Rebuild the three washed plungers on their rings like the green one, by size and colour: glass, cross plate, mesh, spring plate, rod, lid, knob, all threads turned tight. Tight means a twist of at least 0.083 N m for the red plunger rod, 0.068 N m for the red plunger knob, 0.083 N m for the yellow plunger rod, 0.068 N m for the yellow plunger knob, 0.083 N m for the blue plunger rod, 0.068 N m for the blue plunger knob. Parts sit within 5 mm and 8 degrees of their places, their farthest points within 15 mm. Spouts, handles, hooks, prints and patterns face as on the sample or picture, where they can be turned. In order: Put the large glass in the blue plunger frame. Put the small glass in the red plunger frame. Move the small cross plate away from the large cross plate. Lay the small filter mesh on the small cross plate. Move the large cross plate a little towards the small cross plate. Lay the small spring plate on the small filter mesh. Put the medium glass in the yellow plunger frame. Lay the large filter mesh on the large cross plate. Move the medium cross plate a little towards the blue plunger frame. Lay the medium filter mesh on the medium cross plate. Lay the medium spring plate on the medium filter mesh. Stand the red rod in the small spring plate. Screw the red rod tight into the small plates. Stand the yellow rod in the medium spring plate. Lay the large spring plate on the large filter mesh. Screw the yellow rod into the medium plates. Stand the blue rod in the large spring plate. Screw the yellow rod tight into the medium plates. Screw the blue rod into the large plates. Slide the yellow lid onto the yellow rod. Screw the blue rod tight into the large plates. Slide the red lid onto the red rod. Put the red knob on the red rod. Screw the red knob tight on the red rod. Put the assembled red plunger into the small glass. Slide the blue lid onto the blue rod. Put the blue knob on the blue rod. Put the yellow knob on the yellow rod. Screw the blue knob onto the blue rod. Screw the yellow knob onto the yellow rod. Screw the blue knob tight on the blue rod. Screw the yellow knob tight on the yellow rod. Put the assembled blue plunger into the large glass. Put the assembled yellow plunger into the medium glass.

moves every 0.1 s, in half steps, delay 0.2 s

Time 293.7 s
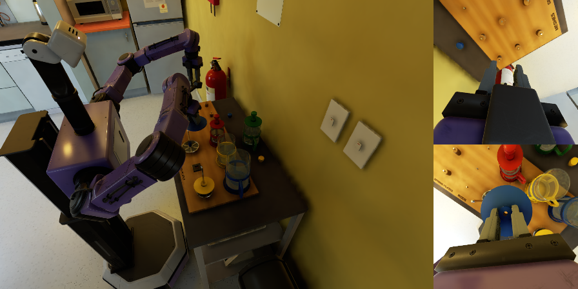C544 R471647438517593532588500453025e465591337 L464650530500600500412500547035e385621524

R490500513
R480500528
R462500551
R448500571
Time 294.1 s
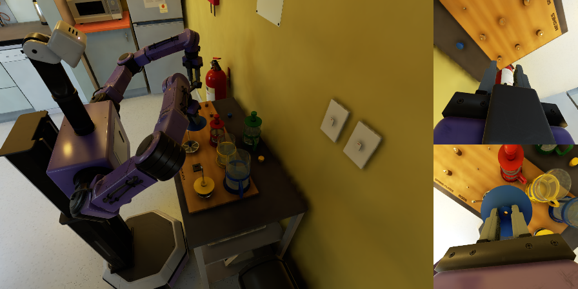C544 R471647439517593532588500453025e465591337 L465650530500600500412500547035e385621524

R441502581
R446504574
R462512551
R480518525
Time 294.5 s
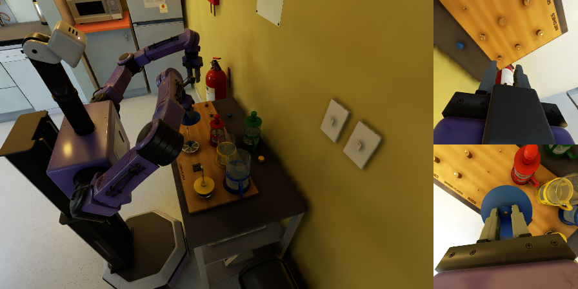C544 R463647450517593531588500453025e463590347 L464650530500600500412500547035e385621524

R494518508
hold
hold
hold
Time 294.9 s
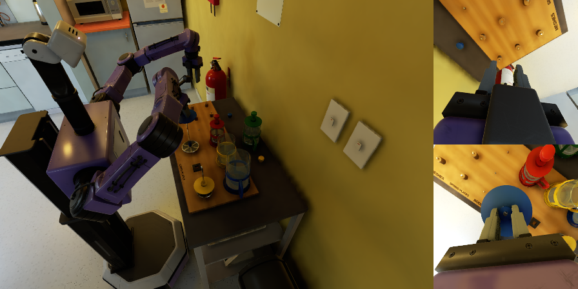C544 R459649454517593532588500453025e461590354 L465650530500600500412500547035e385621524

hold
R500502497
R500508497
R501514498
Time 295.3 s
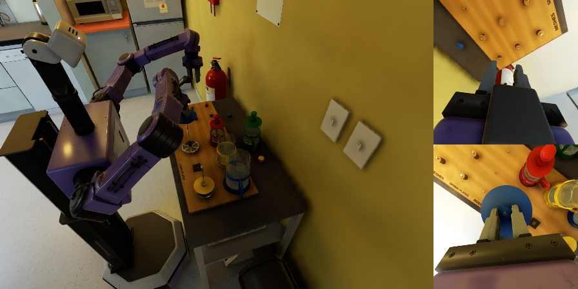C544 R459650455517593532588500453025e462591354 L464650530500600500412500547035e385621524

R500518500
R500514500
hold
hold
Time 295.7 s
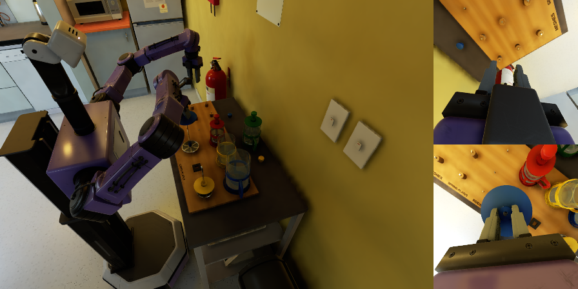C544 R459652454517593532588500453025e462591354 L464650530500600500412500547035e385621524

hold
R500512500
R500526500
R500552500
R500574500
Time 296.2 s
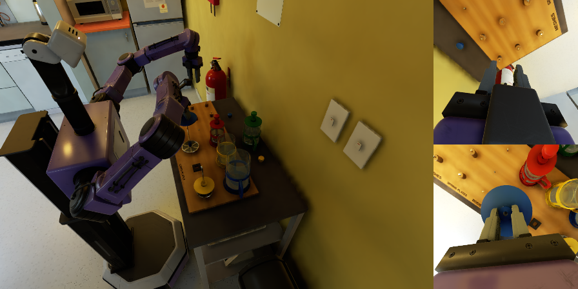C544 R459653454517593532588500453025e462591354 L464650530500600500412500547035e385621524

R500590500e513526516
R498598499e513528518
R498600499
R498600499
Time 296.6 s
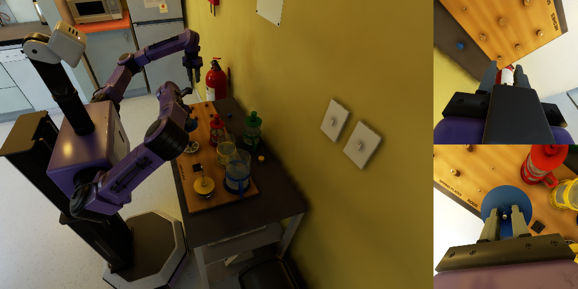C544 R459665454517593532588500453025e464595356 L465650530500600500412500547035e385621524

R500592500
R500580500
R498562499
R498544499
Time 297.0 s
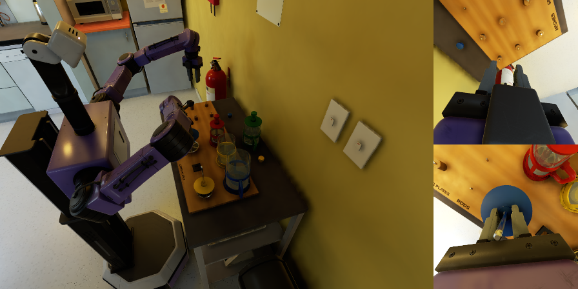C544 R459680455517593532588500453025e467600359 L465650530500600500412500547035e385621524

hold
R500512497500500500510
hold
hold
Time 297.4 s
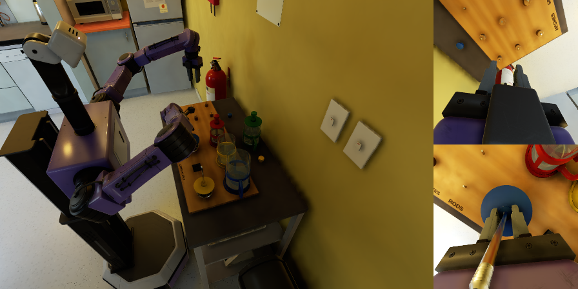C544 R459687454517593532588500453028e468604362 L464650530500600500412500547035e385621524

R500500500
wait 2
R500484500
R500466500 L501500498500500500509
R500430500 L512500497501500498500
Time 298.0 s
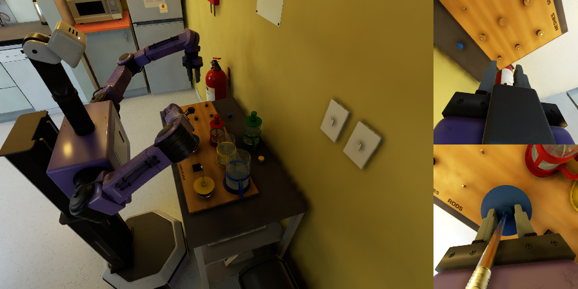C544 R459688454517593532588500453035e468604362 L464650530500600500412500547035e385621524

R500400500500500500509 L526504493
R500372500 L549522490505500497500
R501360498 L568546485507500498500
R507354498500502500500 L585570483508500496500
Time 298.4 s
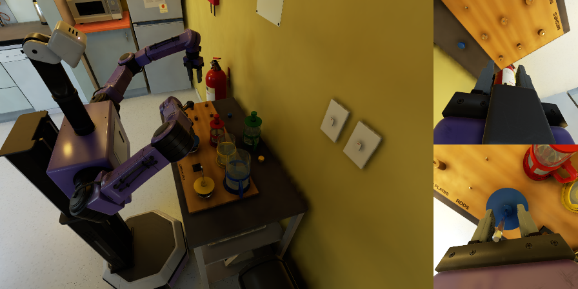C544 R459677454517593532588500453044e467601359 L467650530500600500412500547044e386621524

R522360495500506500500 L593586482509500495500
R557388486500514500500e480464474 L596592482511500493500e570532479
R593426477500522500500 L599596482511500493500
R623472468501530498500 L600596480509500492500
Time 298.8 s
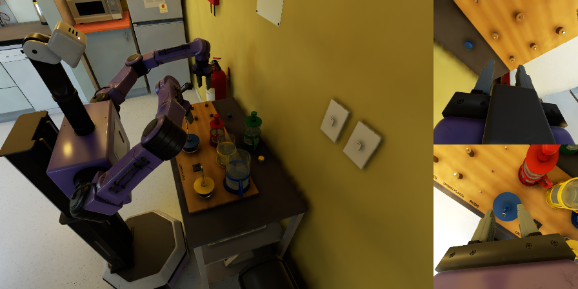C544 R461654454518593532588500452044e463593355 L480660527502600505412499547044e395622522

R638506465501534498500 L600596480508500493500
R642528463501536498500 L600596480509500495500
R642538463501536498500 L596596482509500495500
R641540464502536497500 L589596481511500493500
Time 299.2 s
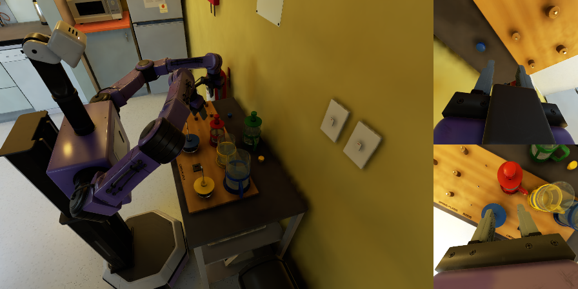C544 R480649450523593529579500439044e463591350 L495675525505599509412500547044e407627518

R642542463502536497500 L577590484e565542447
R640544463502536497500 L558574488507500495500e548540456
R637550463501536498500 L539556493504500495500
R633558465500536497500 L521532496
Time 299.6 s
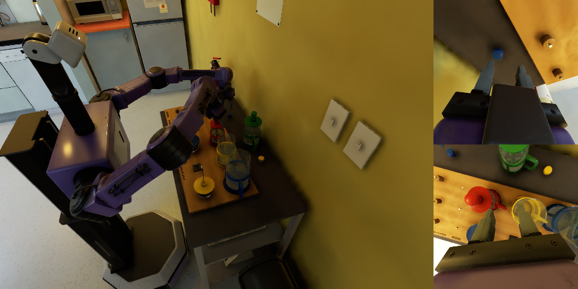C544 R502655444529592525565500424044e467596349 L509690522507599514411499547044e420632509

R629568467501534496500 L508516499
R623576468501532496500
R620582468501532496500
R615590469501530496500
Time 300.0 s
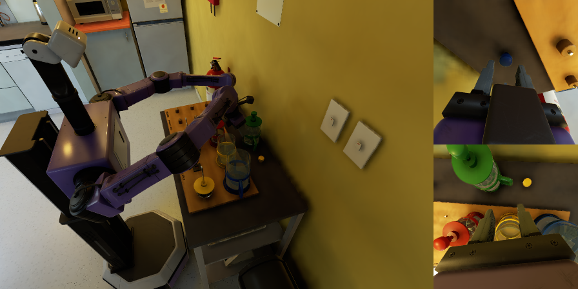C544 R524665439534592519549500413044e471603352 L513696521508599515411500547044e425637505

R606598472502528497500
R584608478501522498500
R561612485501516498500
R532598492
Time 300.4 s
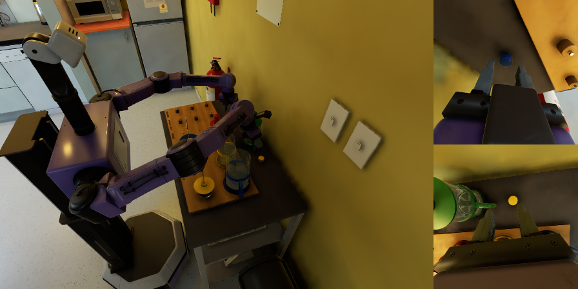C544 R542679434537592514534500406044e474615358 L513696522508598515412500547044e425637505

R515576497
R504544501
hold
hold
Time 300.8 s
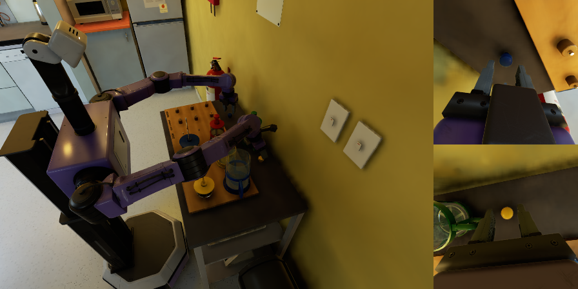C544 R548694433538592512529500404044e475626362 L513696522508598515411500547044e425637505

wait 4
R497498500
hold
hold
hold
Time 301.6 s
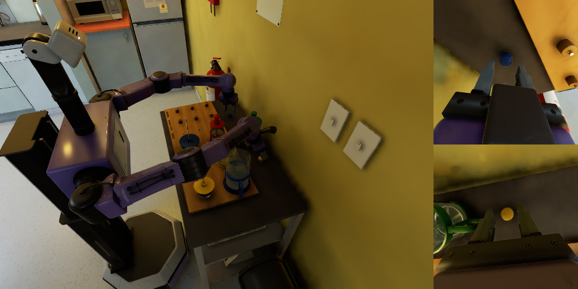C544 R548696433539591512529500404044e475628363 L513696522508598515411500547044e425637505

R500508500 L500508500
R500518500 L500518500
R500534500 L500532500
R500544500 L502542501
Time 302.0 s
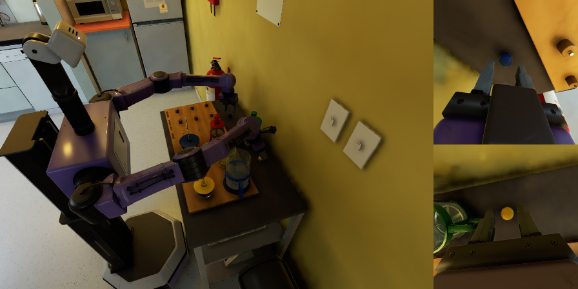C544 R548696433539591512529500404044e475628362 L513696522508598515411500547044e425637505

R498544499 L500542500
R500534500 L500534500
R498520499 L498520499
hold
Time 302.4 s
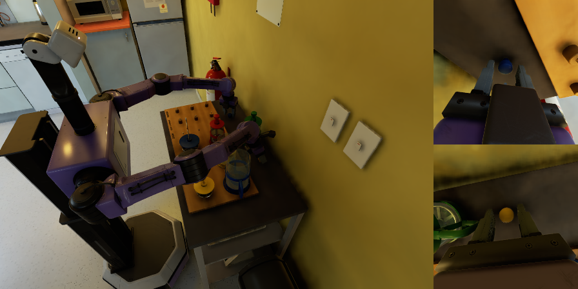C544 R548702433539591512529500404044e475631363 L513703522508598515411500546044e425639505

L500502500
hold
R500500500
R500500500498500499480 L500500500500500500480
hold
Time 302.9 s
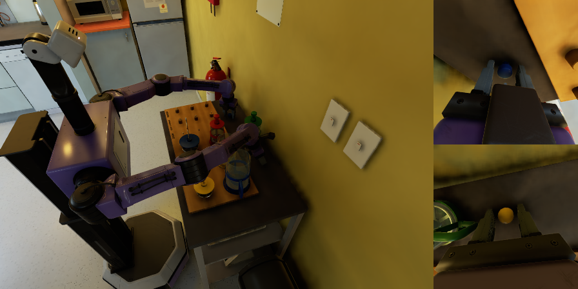C544 R548704433539591512529500404044e476632363 L513704522508598515411500546044e425640505

R500500500
R500500500500500500500 L500500500500500500496
hold
R500500500502500501497
hold
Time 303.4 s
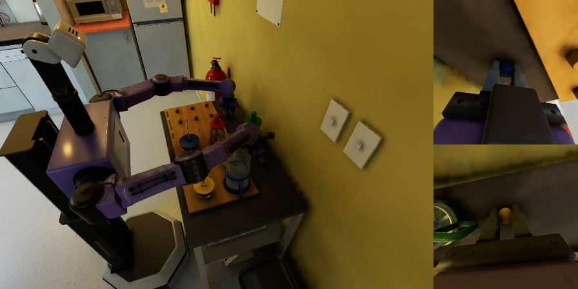C544 R548704433539591512529500404027e475632364 L513704522508598515411500546026e425640505

R500500500500500500497
hold
hold
R500484500 L498484496
R500466500 L493468489500496500500
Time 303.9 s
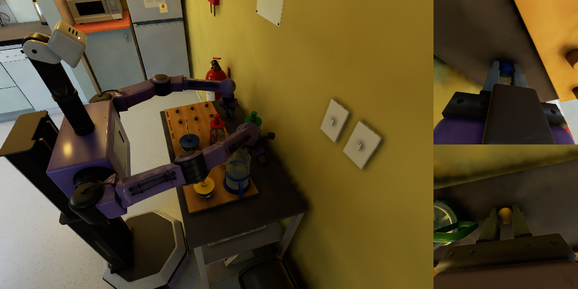C544 R548704433539591512529500404026e475632364 L513704522508598515411500546026e426640504

R498430499 L478440470500488500500
R492398497500498500500 L460420448500478500500e464462535
R482374491500492500500 L442408425500468500500
R468362482500486500500e496404448 L429408410500460500500
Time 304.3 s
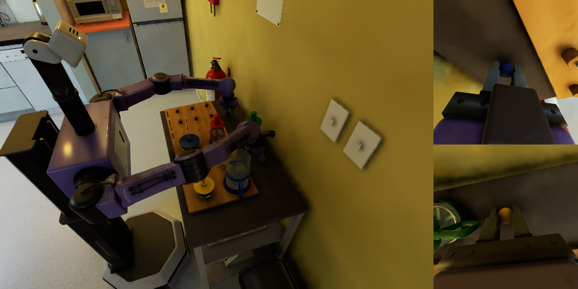C544 R548700433539591512529500404026e475630363 L512701520508598515411500545026e424638506

R452364474500476500500 L422412402499454502500
R436372464500470500500 L419414397499454502500
R420384456500462500500 L419414397499452502500
R407396449500456503500 L417414395500454503500
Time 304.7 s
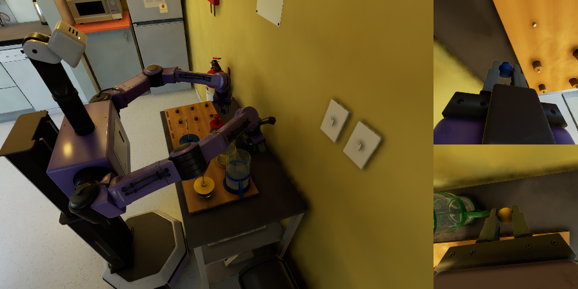C544 R544680431539591514535500406026e475616356 L503687508506598517404501527026e417630512

R397406446500452503500 L418416394500452503500e481432495
R392416442499450502500 L418416394500452503500e483430489
R390432443499448502500 L420416395499452502500e485428483
R388448441499448502500 L420414395499454502500e483422476
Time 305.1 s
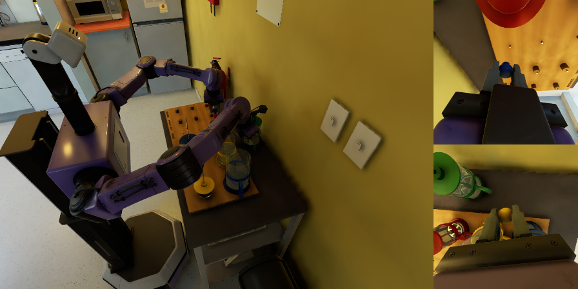C544 R531662424535591523555500416026e473603338 L490673491502598518400501502026e412619513

R388468441499446502500 L418416394499454502500e484418469
R387482440499446502500 L418418394499452502500e483416463
R387496440500448503500 L418428394499452502500
R388504441500448503500 L421442396499454502500
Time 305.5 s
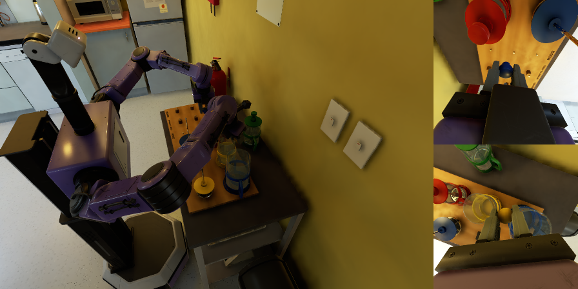C544 R514652414527591531576499435026e468598320 L478660474497598518403501477026e409607510

R391512444500450503500 L433464414499462502500
R397518446499452502500 L452484436499472502500
R418522455499460502500 L472496462499482502500
R441520468499470502500
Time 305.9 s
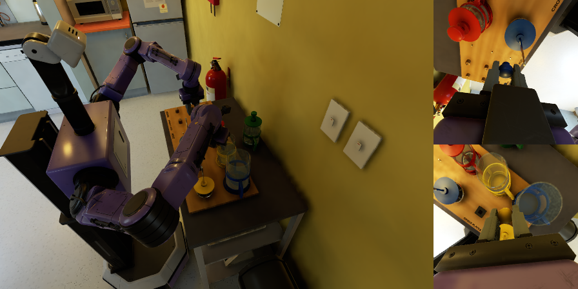C544 R496652405517591537591500459026e463601304 L466650458493598516411501454026e406595504

R467516484
hold
R494504498
hold
